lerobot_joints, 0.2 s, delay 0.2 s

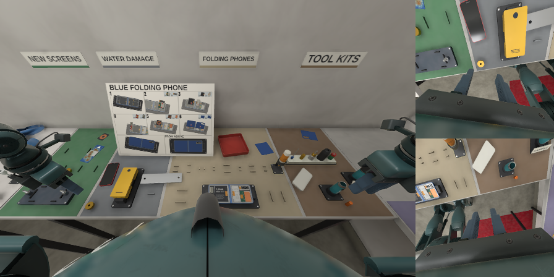R joints 87 103 -79 138 -83 95 35, 256 -379 1031, 0 0 -100, 0 -100 0, 26. L joints 111 99 -119 124 83 -85 3, 301 423 946, 0 -1 -100, -40 -92 1, 50. Torso joints 429. Base. Head 0 46. Camera 109 0 1358, 70 0 -72, 0 -100 0
{"right_j1.pos": 87.3, "right_j2.pos": 102.7, "right_j3.pos": -79.0, "right_j4.pos": 137.6, "right_j5.pos": -83.3, "right_j6.pos": 95.1, "right_j7.pos": 35.4, "right_grip.pos": 24, "left_j1.pos": 111.0, "left_j2.pos": 98.8, "left_j3.pos": -119.2, "left_j4.pos": 123.7, "left_j5.pos": 83.2, "left_j6.pos": -84.7, "left_j7.pos": 2.8, "left_grip.pos": 45, "t1.pos": 428.5, "forward.pos": 0.0, "left.pos": 0.0, "turn_left.pos": 0.0, "pan.pos": -0.1, "tilt.pos": 46.0}

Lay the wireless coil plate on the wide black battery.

{"right_j1.pos": 87.3, "right_j2.pos": 102.7, "right_j3.pos": -79.0, "right_j4.pos": 137.6, "right_j5.pos": -83.3, "right_j6.pos": 95.2, "right_j7.pos": 35.4, "right_grip.pos": 24, "left_j1.pos": 111.0, "left_j2.pos": 98.8, "left_j3.pos": -119.2, "left_j4.pos": 123.7, "left_j5.pos": 83.2, "left_j6.pos": -84.7, "left_j7.pos": 2.7, "left_grip.pos": 45, "t1.pos": 428.5, "forward.pos": 37.5, "left.pos": 59.8, "turn_left.pos": -0.1, "pan.pos": 0.0, "tilt.pos": 45.9}
